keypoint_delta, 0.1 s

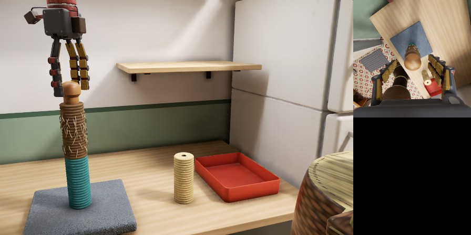R -261 98 712, 1 100 0, 13 0 99, 97. Camera 445, 0 24 97, 100 0 0

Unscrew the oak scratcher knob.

R501504500501500533496501468
